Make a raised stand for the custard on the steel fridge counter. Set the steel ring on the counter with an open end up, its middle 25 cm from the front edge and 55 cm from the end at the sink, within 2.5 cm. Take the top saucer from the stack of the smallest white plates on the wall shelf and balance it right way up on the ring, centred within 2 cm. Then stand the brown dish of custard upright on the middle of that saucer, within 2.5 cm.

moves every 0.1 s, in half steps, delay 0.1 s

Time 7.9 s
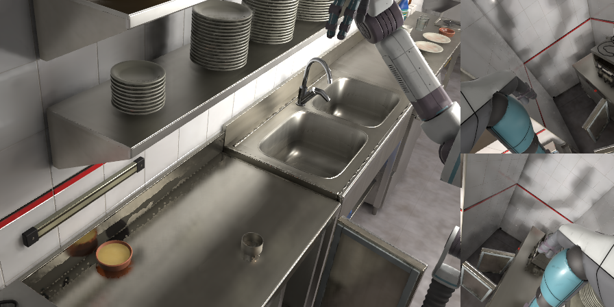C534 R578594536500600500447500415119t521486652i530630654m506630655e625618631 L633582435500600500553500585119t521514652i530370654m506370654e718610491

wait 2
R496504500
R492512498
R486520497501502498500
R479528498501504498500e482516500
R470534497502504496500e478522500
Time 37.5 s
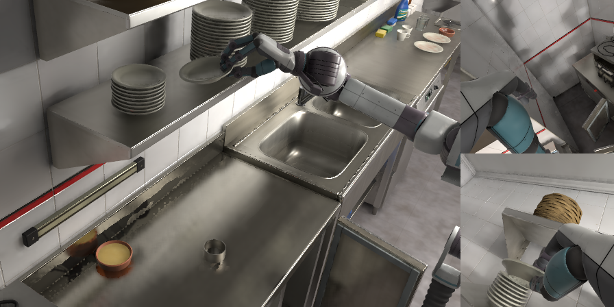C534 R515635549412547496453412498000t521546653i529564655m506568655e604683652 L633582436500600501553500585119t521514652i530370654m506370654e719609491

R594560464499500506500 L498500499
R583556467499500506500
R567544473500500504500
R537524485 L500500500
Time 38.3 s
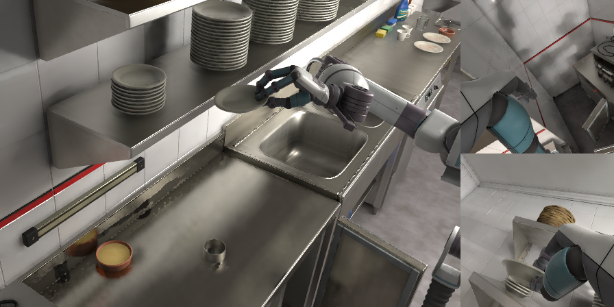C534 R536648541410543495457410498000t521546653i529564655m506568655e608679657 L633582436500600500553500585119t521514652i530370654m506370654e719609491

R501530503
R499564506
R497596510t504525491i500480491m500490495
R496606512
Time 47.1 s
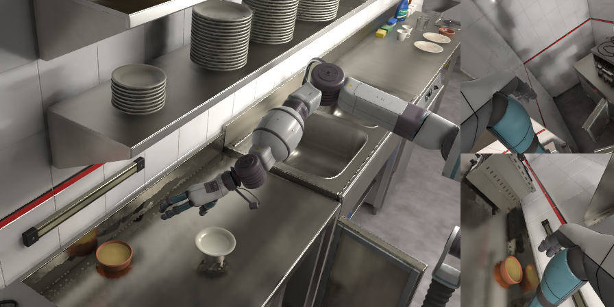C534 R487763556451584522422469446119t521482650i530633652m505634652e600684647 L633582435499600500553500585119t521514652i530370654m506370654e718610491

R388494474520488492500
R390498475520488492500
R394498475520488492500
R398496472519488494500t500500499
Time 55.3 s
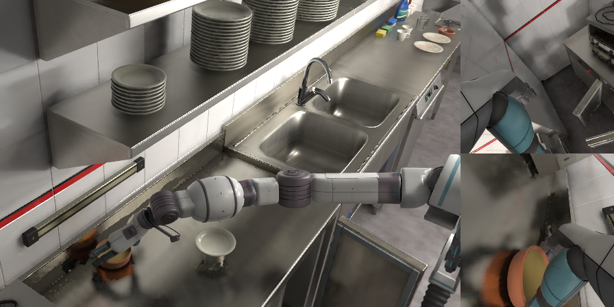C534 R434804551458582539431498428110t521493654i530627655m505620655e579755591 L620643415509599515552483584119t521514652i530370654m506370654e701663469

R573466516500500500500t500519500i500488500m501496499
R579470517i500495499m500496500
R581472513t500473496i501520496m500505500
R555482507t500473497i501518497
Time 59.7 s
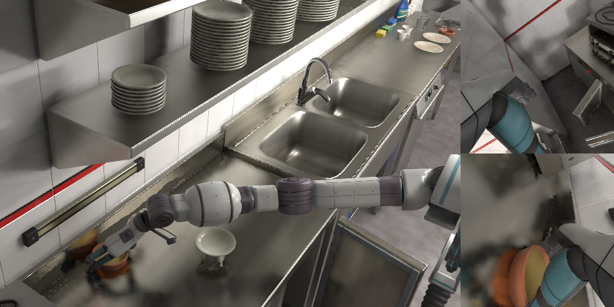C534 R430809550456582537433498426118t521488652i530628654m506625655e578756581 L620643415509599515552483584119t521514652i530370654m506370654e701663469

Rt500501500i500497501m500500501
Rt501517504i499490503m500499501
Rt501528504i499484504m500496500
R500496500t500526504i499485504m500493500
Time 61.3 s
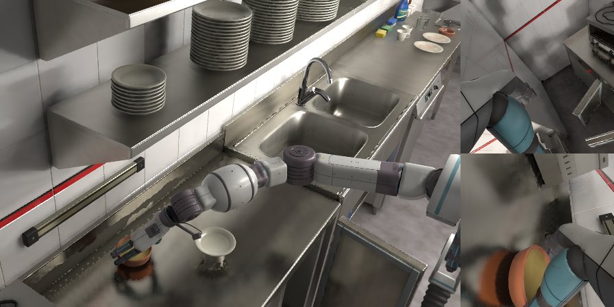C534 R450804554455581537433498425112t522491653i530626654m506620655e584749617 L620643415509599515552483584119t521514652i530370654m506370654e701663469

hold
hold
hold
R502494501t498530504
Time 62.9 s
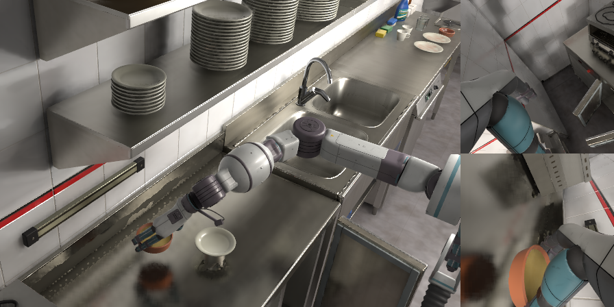C534 R468790557455582537434498425112t521491653i530626654m506620655e590730633 L621642415509599515552483584119t521514652i530370654m506370654e701663469

R588472517
R594484517t500531504
R594492517
R594498517e544438537
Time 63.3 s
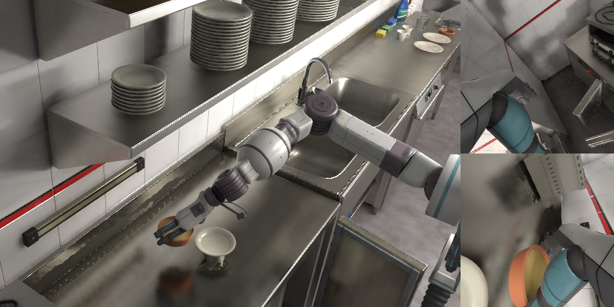C534 R486785560455582537434498425112t521491653i530626654m506620655e598711642 L620643415509599515552483584119t521514652i530370654m506370654e701663469

R592500516
R595502516
R594504517501502498500
R588512516
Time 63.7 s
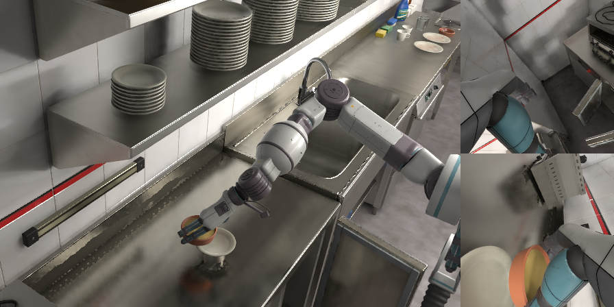C534 R504785563456582537434498425112t521491653i530626654m506620655e607700649 L620643415509599515552483584119t521514652i530370654m506370654e701662469

R576518513
R547516508
hold
hold
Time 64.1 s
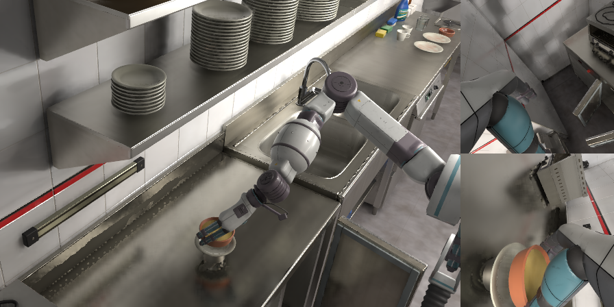C534 R517788566456582537433498426112t521491653i530626654m506620655e614694654 L621642415509599515552483584119t521514652i530370654m506370654e701663469

hold
hold
R503498499
Rt501531504i498482503
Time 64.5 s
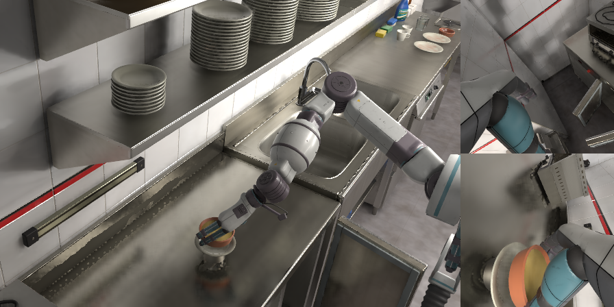C534 R517788566456582537433498426112t521491653i530626654m506620655e614694654 L620643415509599515552483584119t521514652i530370654m506370654e701663469

R503502499
hold
R501500498
hold
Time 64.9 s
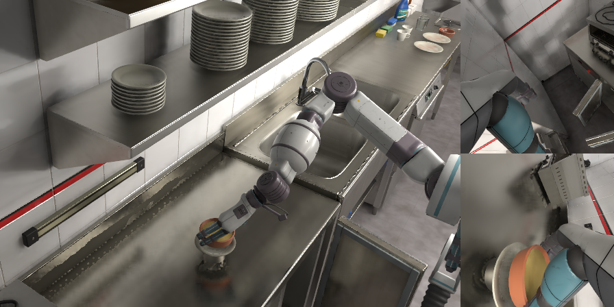C534 R517789566456582537433498426111t522491653i530625654m506620655e613694654 L620643415509599515552483584119t521514652i530370654m506370654e701663469

hold
R500506500
R499516497
R497520496
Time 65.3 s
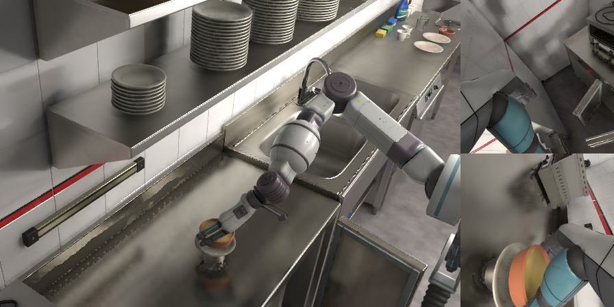C534 R517790566456582537433498426111t522491653i530625654m506620655e613694653 L620643415509599515552483584119t521514652i530370654m506370654e701663469

R496518498
R498516499
R500514500
R502508501
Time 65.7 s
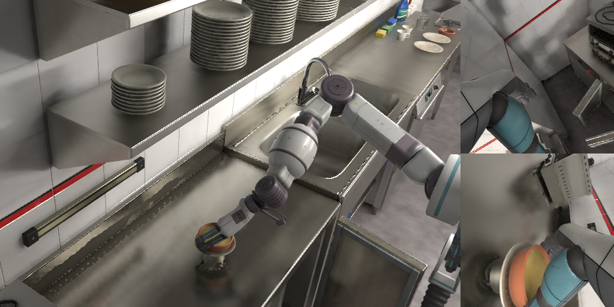C534 R516794565457582537433498426111t522491653i530625654m506620655e611697653 L620643415509599515552483584119t521514652i530370654m506370654e701663469

R502502501
hold
hold
Rt499530504m501487500
hold
R500498500
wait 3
R500500500t499515503i500492502m501494500
Rt500501500i500499500m500499500
Rt500499500i500501500m500501500
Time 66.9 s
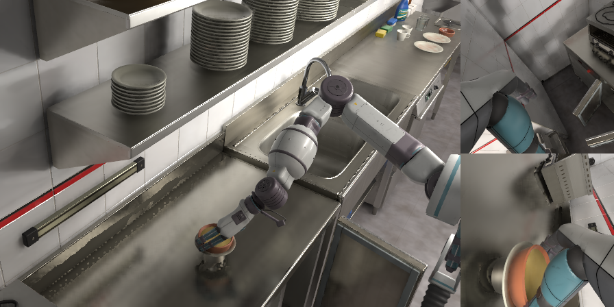C534 R516795565456582537433498426112t522490653i530625654m506620655e611697653 L620643415509599515552483584119t521514652i530370654m506370654e701663469

hold
Ri500501500m500501500
R500500500t500501500m500501500
Rt500498499i500503499m500505500
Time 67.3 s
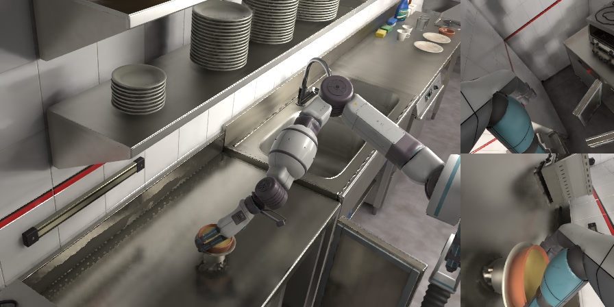C534 R516795565456582537433498426117t522487652i530628654m506622655e611697653 L620643415509599515552483584119t521514652i530370654m506370654e701663469

Rt499493497i500507498m500513498
Rt499489494i499511495m500515496
Rt499489495i500509495m500512495
Rt500494497m500506496
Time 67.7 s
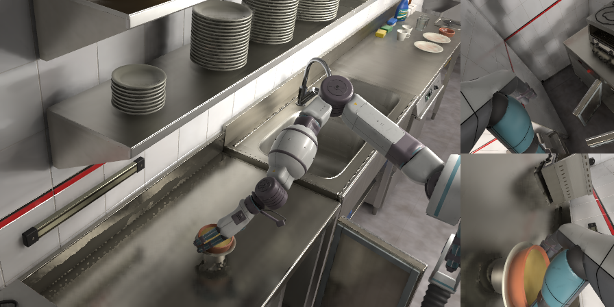C534 R516795565456582537433498426119t522481650i530635651m506633653e611697653 L620643415509599515552483584119t521514652i530370654m506370654e701663469

Rt502498499i500501499
hold
Rt501501500i500499500
Rt499501500
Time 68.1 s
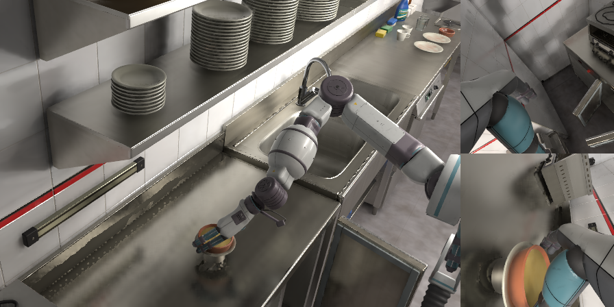C534 R516795565456582537433498426119t523476647i530639648m506639649e611697653 L620643415509599515552483584119t521514652i530370654m506370654e701663469

Rt498501500
R501492498i500501499m500501499
R504478497
R507462495t500499499i500502499m500502499
R512450490
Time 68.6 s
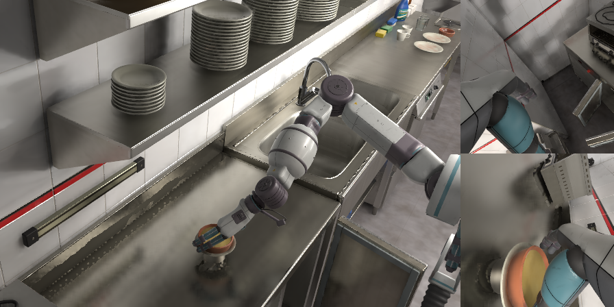C534 R517793565457582537433498426119t521477647i530639648m506640649e612696653 L620643415509599515552483584119t521514652i530370654m506370654e701663469

R521436484e518480509
R532424476e520478510
R542414469t500499500
R549410464
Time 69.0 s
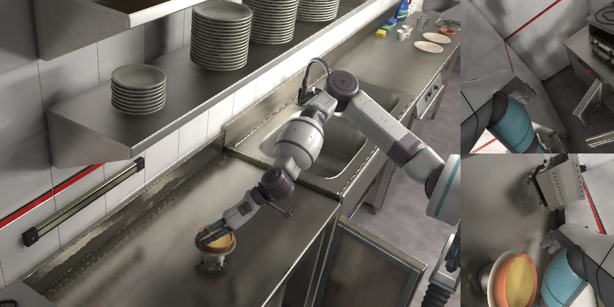C534 R521781562456582537433498426119t522476646i530640647m506641648e615692654 L620643415509599515552483584119t521514652i530370654m506370654e701662469

R552416463
R547426468
R534448477
R514476489
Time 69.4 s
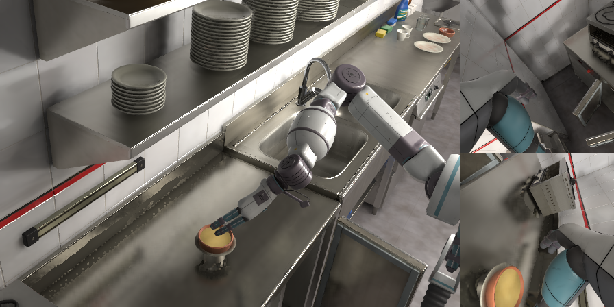C534 R531764555456582537433498426119t522475646i530640647m506641648e619687655 L620643415509599515552483584119t521514652i530370654m506370654e701663469

R502494496
hold
hold
hold
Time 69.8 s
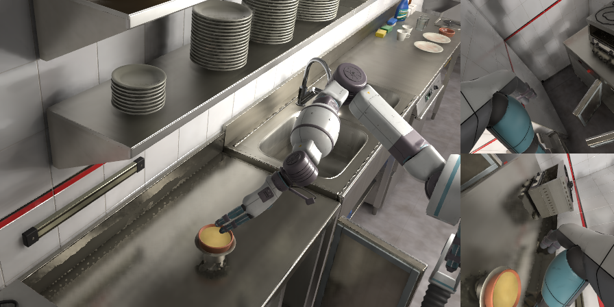C534 R533760553456582538433498426119t522475646i530640647m506641648e619686655 L620643415509599515552483584119t521514652i530370654m506370654e701663469

hold
hold
hold
hold
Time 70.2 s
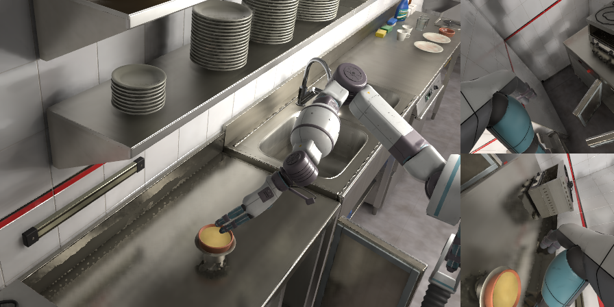C534 R533760553456582538433498426119t522475646i530640647m506641648e619686655 L620643415509599515552483584119t521514652i530370654m506370654e701663469

hold
hold
hold
hold
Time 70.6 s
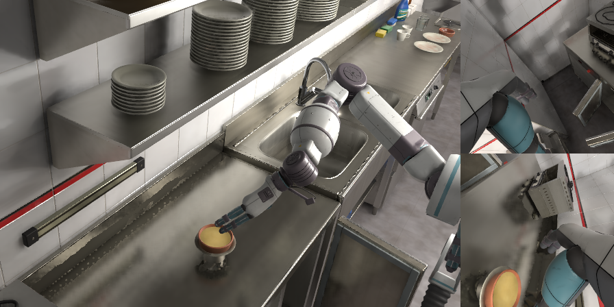C534 R533760553456582538433498426119t522475646i530640647m506641648e619686655 L620643415509599515552483584119t521514652i530370654m506370654e701663469

hold
hold
hold
hold
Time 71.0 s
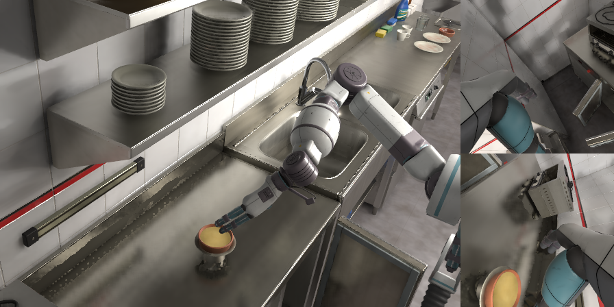C534 R533760553456582538433498426119t522475646i530640647m506641648e619686655 L620643415509599515552483584119t521514652i530370654m506370654e701663469

done
